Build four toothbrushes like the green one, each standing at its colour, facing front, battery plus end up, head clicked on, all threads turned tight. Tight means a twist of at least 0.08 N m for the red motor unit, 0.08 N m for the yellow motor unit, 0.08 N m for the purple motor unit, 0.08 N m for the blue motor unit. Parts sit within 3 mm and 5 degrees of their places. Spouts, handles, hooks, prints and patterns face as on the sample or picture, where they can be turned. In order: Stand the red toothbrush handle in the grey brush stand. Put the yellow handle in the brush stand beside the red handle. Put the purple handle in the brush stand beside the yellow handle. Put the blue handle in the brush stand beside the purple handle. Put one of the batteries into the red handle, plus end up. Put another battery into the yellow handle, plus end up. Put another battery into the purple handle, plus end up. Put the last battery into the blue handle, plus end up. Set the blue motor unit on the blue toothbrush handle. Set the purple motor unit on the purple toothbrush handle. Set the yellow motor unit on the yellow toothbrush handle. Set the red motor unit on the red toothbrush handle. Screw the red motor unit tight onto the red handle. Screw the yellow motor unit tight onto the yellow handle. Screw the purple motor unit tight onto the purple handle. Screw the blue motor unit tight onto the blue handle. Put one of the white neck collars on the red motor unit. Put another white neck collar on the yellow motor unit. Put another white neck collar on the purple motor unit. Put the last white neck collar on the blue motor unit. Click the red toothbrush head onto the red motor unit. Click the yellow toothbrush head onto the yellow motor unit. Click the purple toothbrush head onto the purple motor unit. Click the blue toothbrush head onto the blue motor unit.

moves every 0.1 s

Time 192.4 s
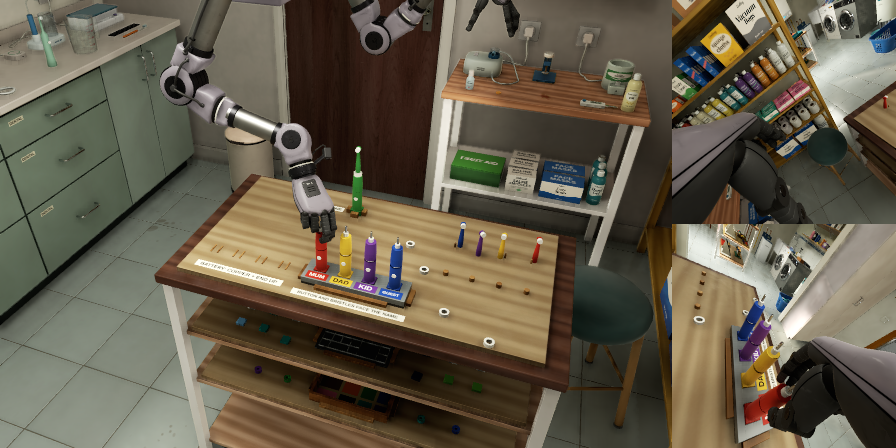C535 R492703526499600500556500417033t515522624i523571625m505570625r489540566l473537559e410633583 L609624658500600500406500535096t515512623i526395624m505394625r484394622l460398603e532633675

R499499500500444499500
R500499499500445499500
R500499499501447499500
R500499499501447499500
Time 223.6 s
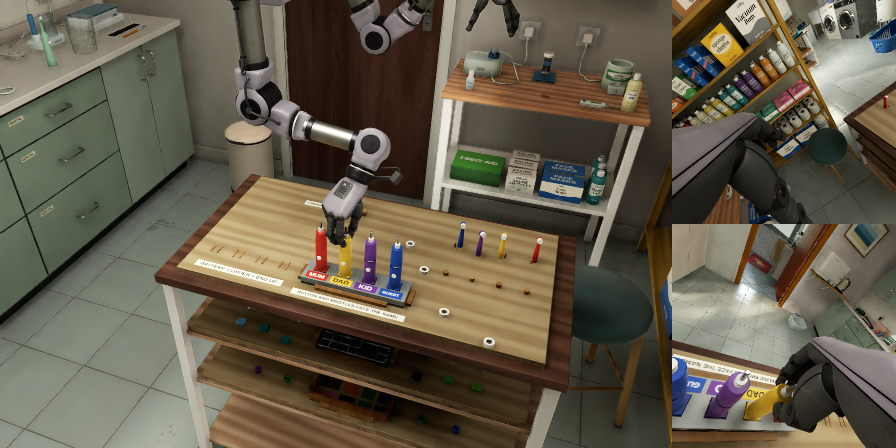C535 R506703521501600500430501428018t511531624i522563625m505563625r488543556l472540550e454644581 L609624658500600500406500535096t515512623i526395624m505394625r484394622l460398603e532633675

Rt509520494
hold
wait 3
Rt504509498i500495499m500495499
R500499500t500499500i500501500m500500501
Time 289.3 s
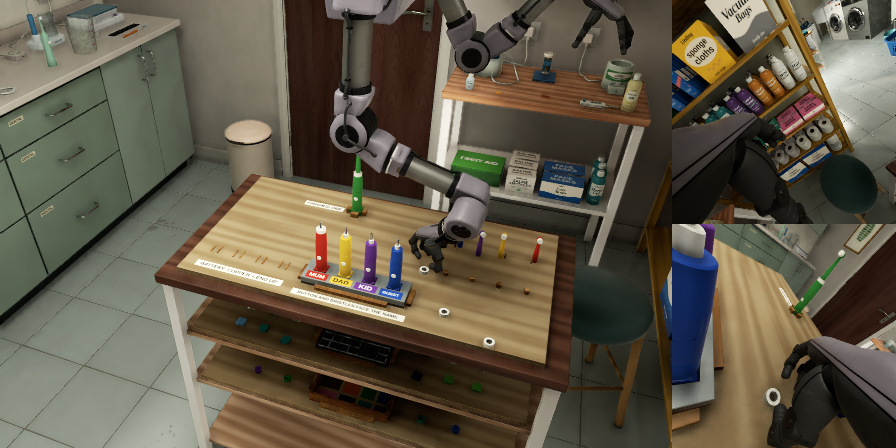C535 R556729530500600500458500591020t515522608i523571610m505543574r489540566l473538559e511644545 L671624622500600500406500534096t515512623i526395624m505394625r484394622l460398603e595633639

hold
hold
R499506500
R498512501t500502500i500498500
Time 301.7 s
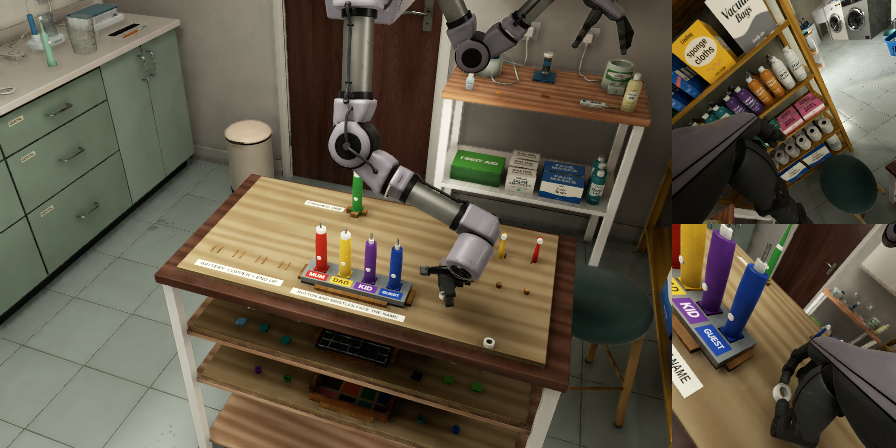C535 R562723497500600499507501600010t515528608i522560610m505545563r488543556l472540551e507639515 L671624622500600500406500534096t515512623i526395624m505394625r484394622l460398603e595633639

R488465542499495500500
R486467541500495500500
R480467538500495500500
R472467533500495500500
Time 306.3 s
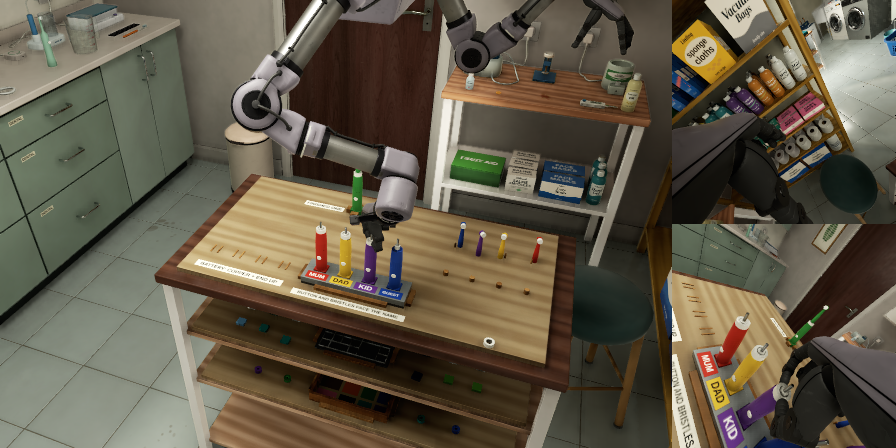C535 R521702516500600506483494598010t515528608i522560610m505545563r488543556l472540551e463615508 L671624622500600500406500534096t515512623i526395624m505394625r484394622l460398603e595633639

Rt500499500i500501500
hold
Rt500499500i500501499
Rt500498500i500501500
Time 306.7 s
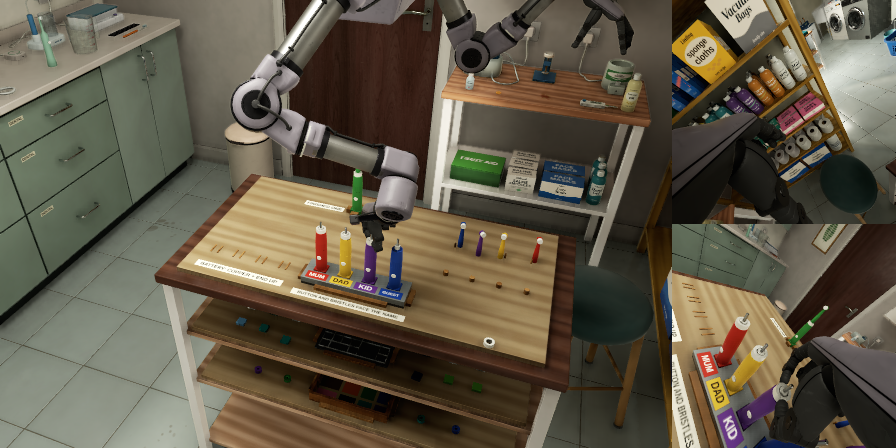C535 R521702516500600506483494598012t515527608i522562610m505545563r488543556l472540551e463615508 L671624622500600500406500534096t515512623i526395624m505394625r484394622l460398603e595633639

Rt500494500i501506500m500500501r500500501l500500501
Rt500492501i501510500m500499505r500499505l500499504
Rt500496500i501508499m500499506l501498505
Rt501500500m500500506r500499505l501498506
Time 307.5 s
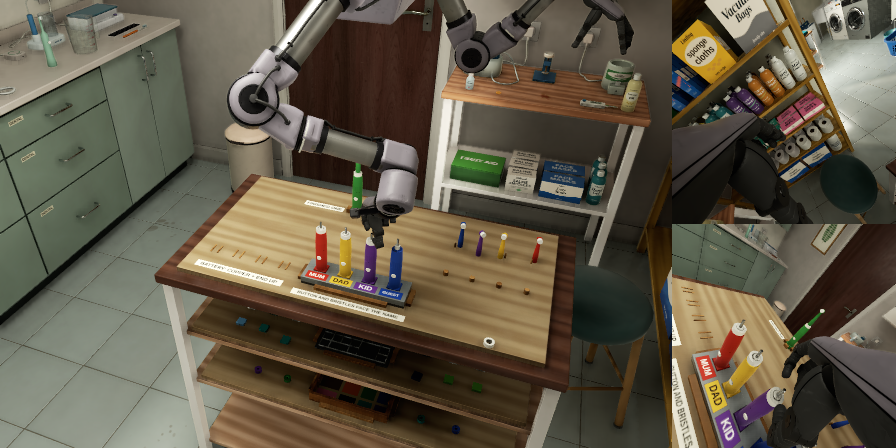C535 R522696515500600506483494598022t515521609i523571609m505544573r489541565l473538559e462609502 L671624622500600500406500534096t515512623i526395624m505394625r484394622l460398603e595633639

R518473487500515501500
R527487481500520500500
R531498477500521500500
R532508476500521500500
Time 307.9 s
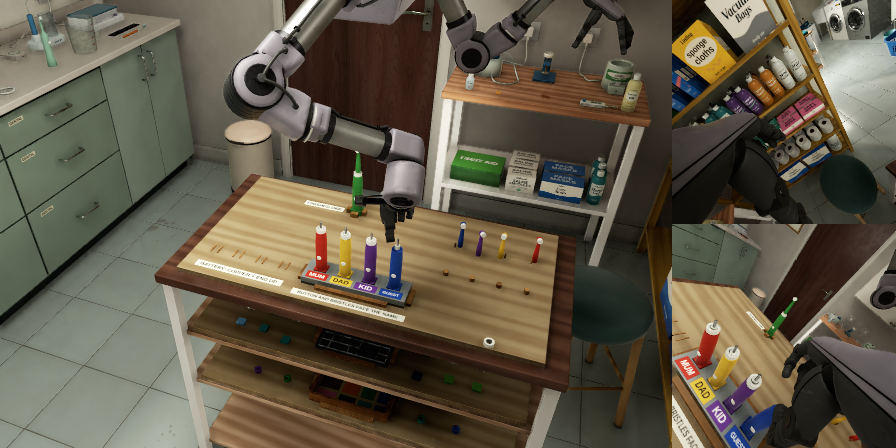C535 R531690508500600505508495600021t515522608i523571609m505544574r489540566l473538559e466598487 L671624622500600500406500534096t515512623i526395624m505394625r484394622l460398603e595633639

R533511474500521500500
R532514476500520500500
R532516476499520500500
R532517477499521500500
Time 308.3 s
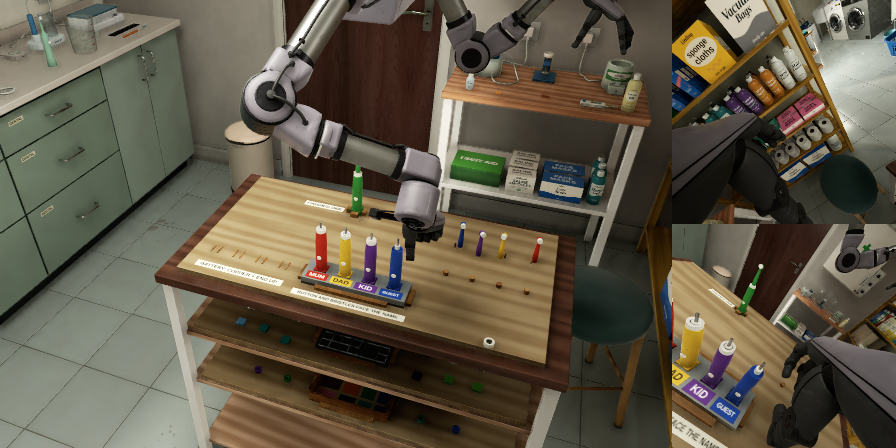C535 R544695498501600505536495593021t515522608i523571609m505544574r489540566l473538559e471608491 L671624622500600500406500534096t515512623i526395624m505394625r484394622l460398603e595633639

R531517476499521500500
R530518476499521501500
R530520477499520501500
R529520478498520500500
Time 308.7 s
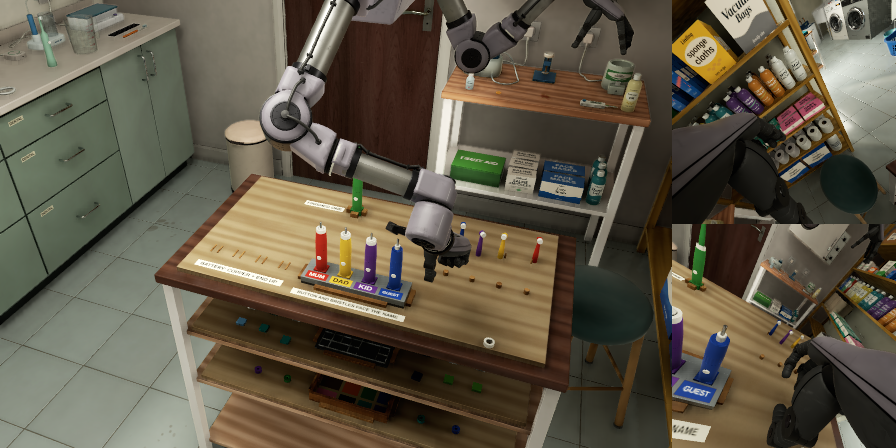C535 R557703488501600505562496578021t515522608i523571609m505544574r489540566l473538559e479619496 L671624622500600500406500534096t515512623i526395624m505394625r484394622l460398603e595633639

R529520478498520500500
R528521478498520500500
R529522478499520500500
R528523479499521500500
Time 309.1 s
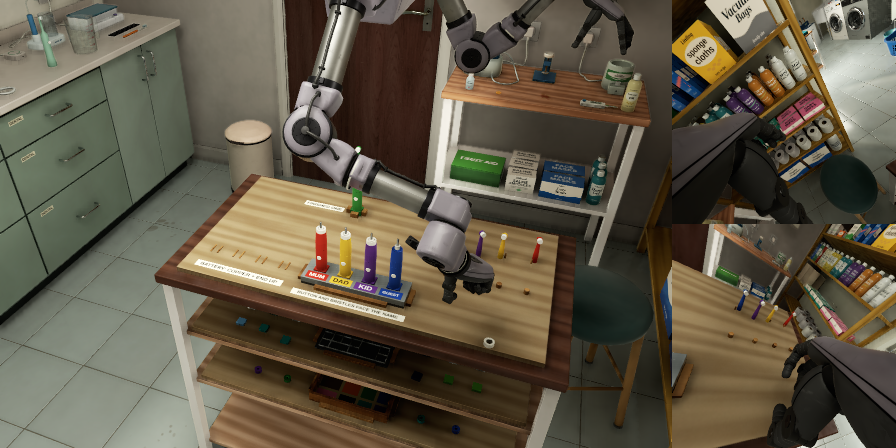C535 R569711479501600503582497558021t515522608i523571609m505544574r489540566l473538559e490627501 L671624622500600500406500534096t515512623i526395624m505394625r484394622l460398603e595633639

R527524479498521501500
R526526480498520501500
R526527480498520501500
R521525484498518500500
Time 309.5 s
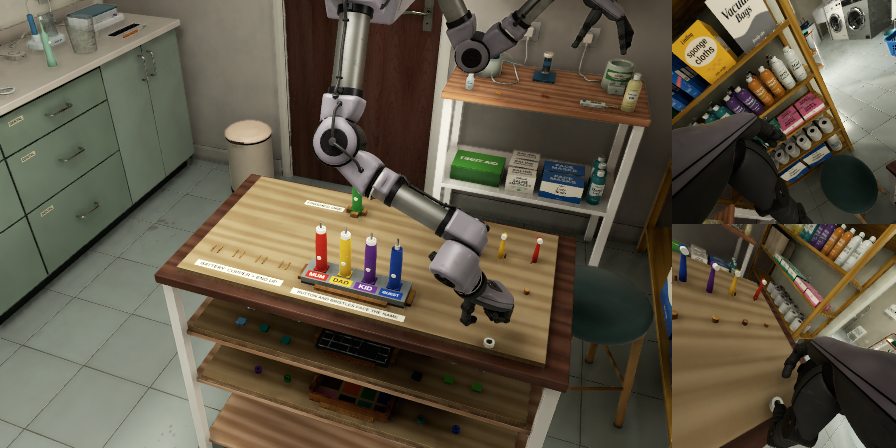C535 R580722471500600502595499532021t516522608i523571609m505544574r489540566l473538559e505634505 L671624622500600500406500534096t515512623i526395624m505394625r484394622l460398603e595633639

R515523488498515500500
R507517493499510500500
R503509497
R500503498499501500500
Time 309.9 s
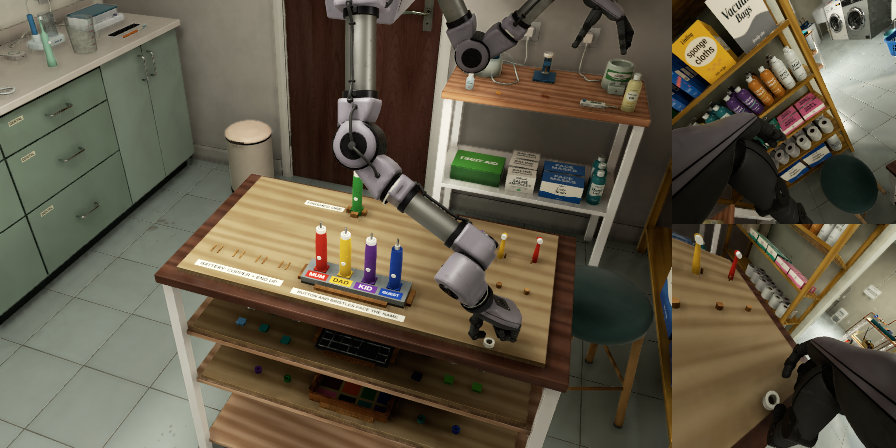C535 R584729468501600501599499517021t516522608i523571609m505544574r489540566l473538559e513635507 L671624622500600500406500534096t515512623i526395624m505394625r484394622l460398603e595633639

hold
hold
hold
R499506501499500501500
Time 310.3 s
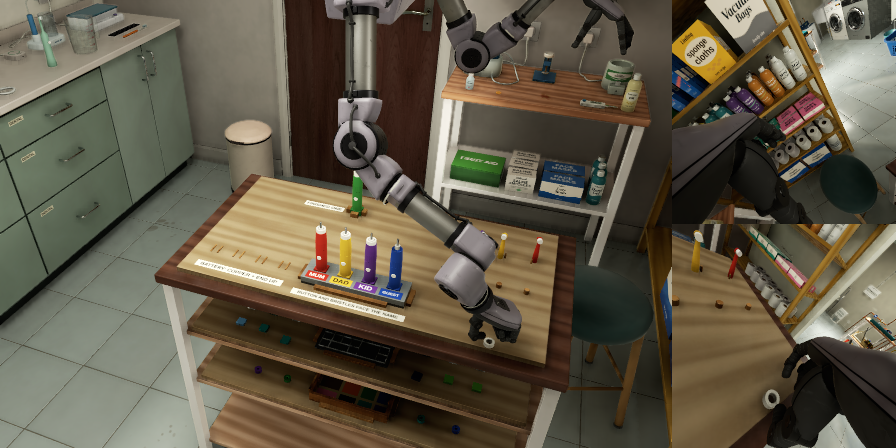C535 R584729467501600500599499517021t516522608i523571609m505544574r489540566l473538559e513636507 L671624622500600500406500534096t515512623i526395624m505394625r484394622l460398603e595633639

R499512501t500501500i500499500
R500514501t500505500i500495500
R500512499t500508500i499492500
R499509499t500510500i499490500
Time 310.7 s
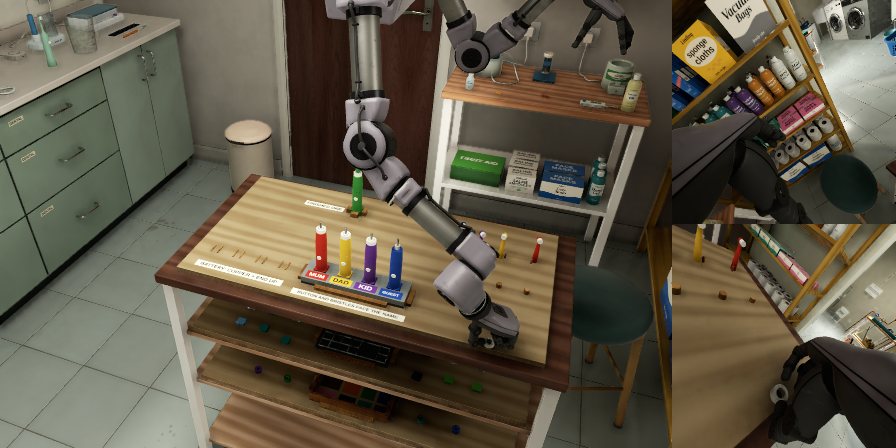C535 R584735468500600500599500517012t515527608i523565609m505544574r489540566l473538559e518636508 L671624622500600500406500534096t515512623i526395624m505394625r484394622l460398603e595633639

R500506500t500508500i499489500
R500504500i500495500
R500503500t500495499i500499499
Rt501499498i500497497m500500497r500500498l500500498
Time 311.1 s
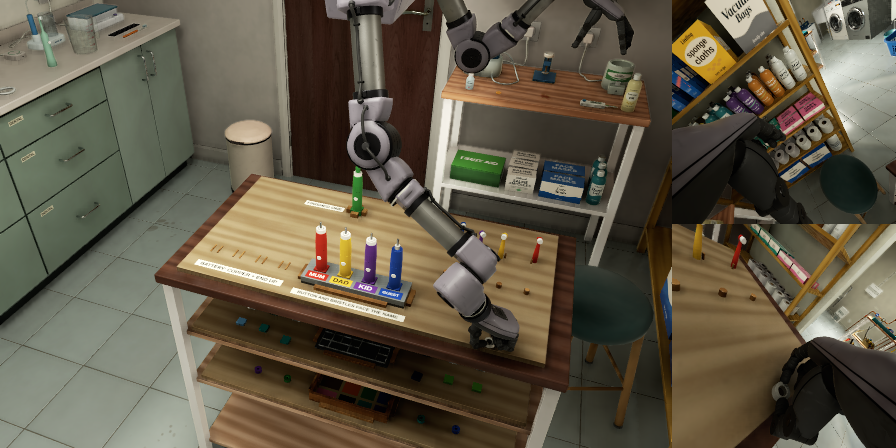C535 R584736467500600500599500517010t515528608i522561609m505544574r489540566l473538559e520635507 L671624622500600500406500534096t515512623i526395624m505394625r484394622l460398603e595633639

Rt501503497i500494496r500500497
Rm500500497r500500497l500500497
Rt501508498i500493498m500500497r500500497
Rm500500497r500500497l500500498
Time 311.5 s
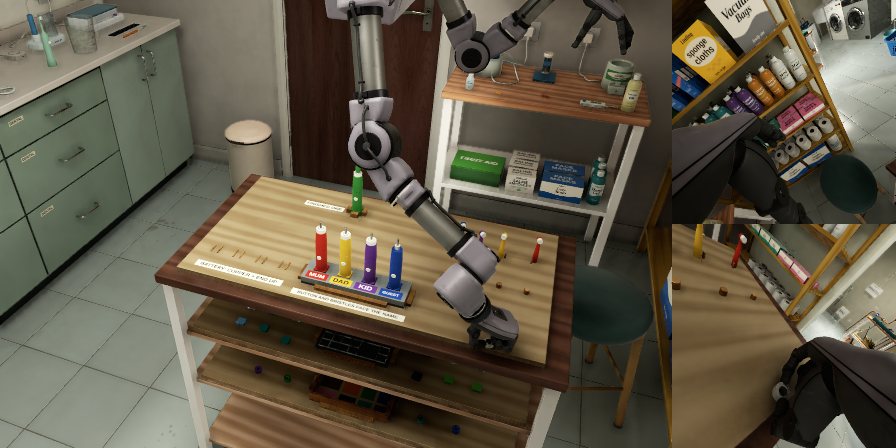C535 R584736467500600500599500517008t515529607i522560608m505544570r489540562l473538556e520635507 L671624622500600500406500534096t515512623i526395624m505394625r484394622l460398603e595633639

Ri499492498m500500497r500500497l500500498
Rm500500497r500500497l500500498
hold
R499499501m500500497r500501497l500501498
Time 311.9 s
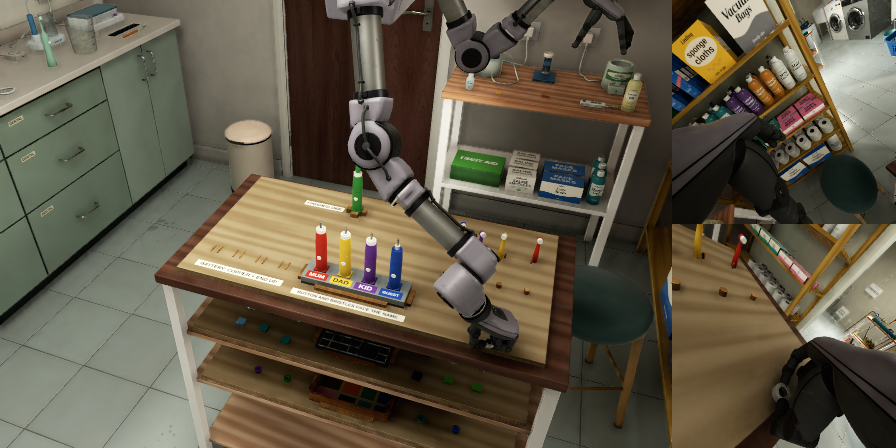C535 R584736467500600500599500517008t515528608i522559609m505544566r489540559l473538554e520635507 L671624622500600500406500534096t515512623i526395624m505394625r484394622l460398603e595633639

R499490500
R497479502m500500497l500501498
R488469510500494500500m500501498r500501499
R476466521500488500500
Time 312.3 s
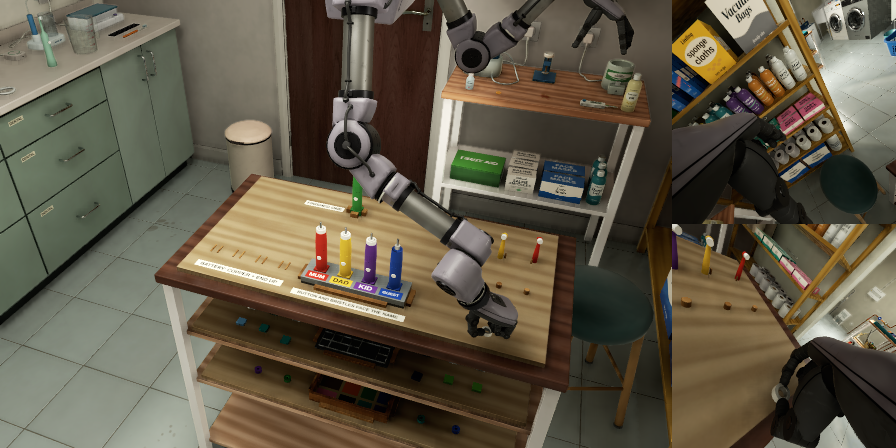C535 R581726470500600499598500522009t515528608i522559610m505545563r488541556l473539552e510636508 L671624622500600500406500534096t515512623i526395624m505394625r484394622l460398603e595633639

R469468528500484500500r500502499l500501499
R467470530501483500500
R466472530501483500500
R465473530501484500500
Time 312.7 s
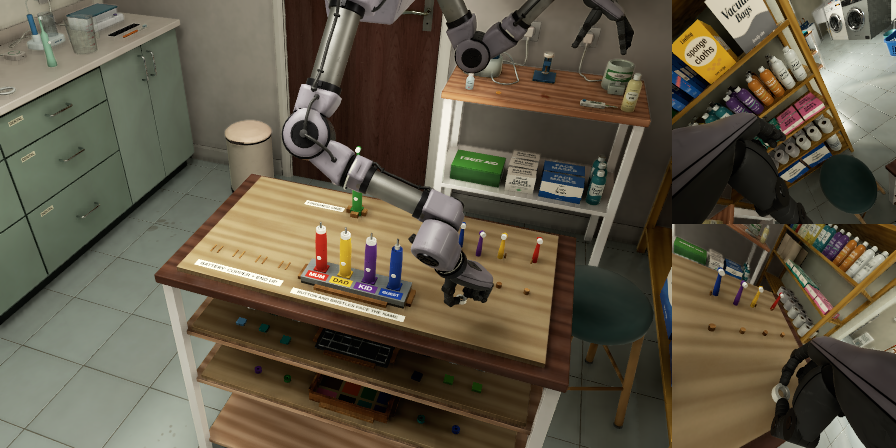C535 R567714482500600499590501543009t515528608i522559610m505545563r488543556l472540551e488630507 L671624622500600500406500534096t515512623i526395624m505394625r484394622l460398603e595633639

R465473531501484500500
R465473531501483500500
R465475530501483500500
R465475531501484500500
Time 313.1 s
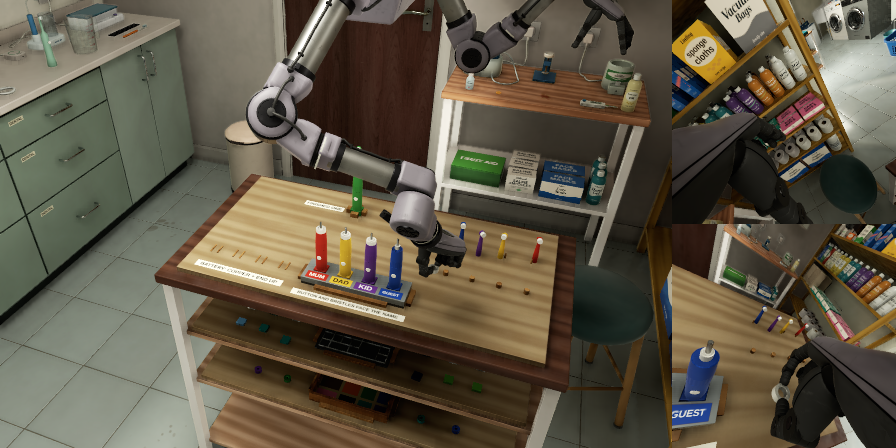C535 R553703494500600499578501563009t515528608i522559610m505545563r488543556l472540551e471618502 L671624622500600500406500534096t515512623i526395624m505394625r484394622l460398603e595633639

R465476531501484501500
R465477531501484501500
R468482528501485500500
R473486524501488500500
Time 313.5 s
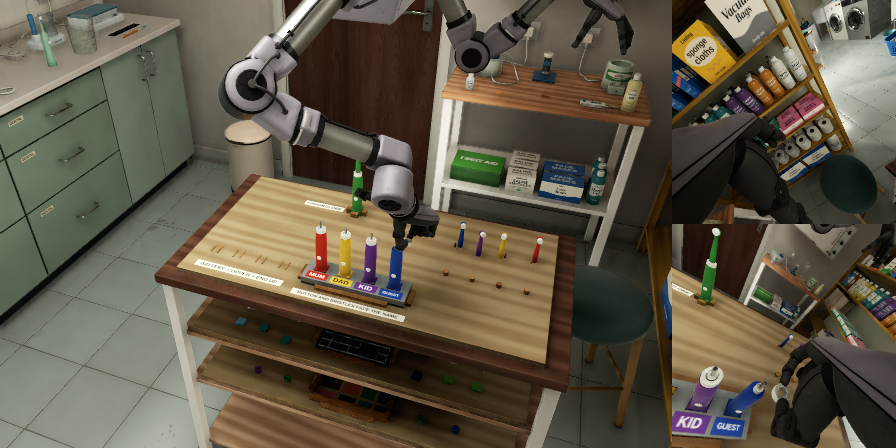C535 R539695507500600499562501578009t515528608i522559610m505545563r488543556l472540551e461602495 L671624622500600500406500534096t515512623i526395624m505394625r484394622l460398603e595633639

R482492516501492500500
R491498507
hold
hold
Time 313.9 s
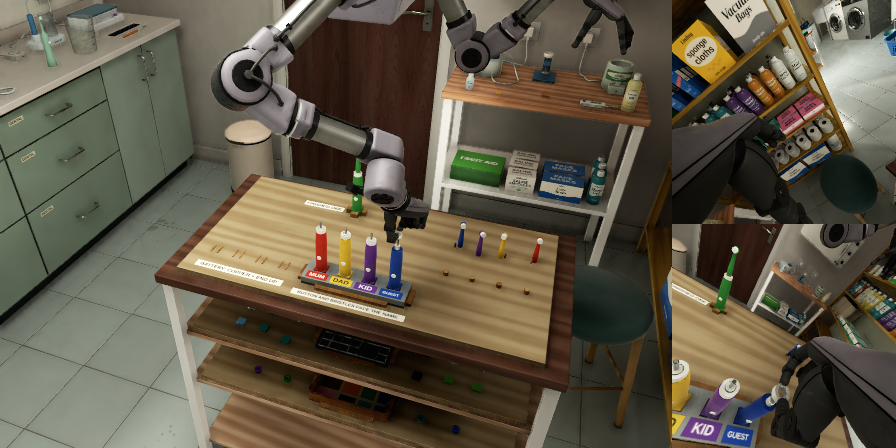C535 R536693510500600500559500581009t515528608i522559610m505545563r488543556l472540551e459596493 L671624622500600500406500534096t515512623i526395624m505394625r484394622l460398603e595633639

hold
R500500500500499500500
hold
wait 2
R501501500502500500500
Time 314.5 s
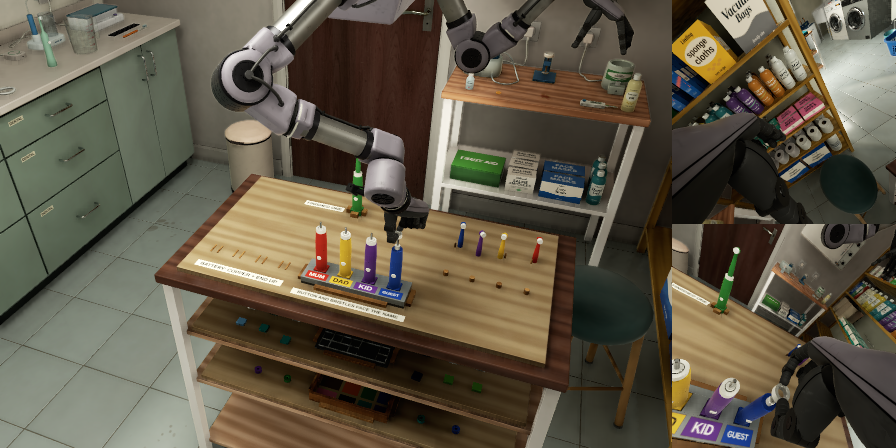C535 R536693510500600500558500581009t515528608i522559610m505545563r488543556l472540551e459597493 L671624622500600500406500534096t515512623i526395624m505394625r484394622l460398603e595633639

R502503500505500499500
R503504499505500498500i499492496
R502505499
R500506500
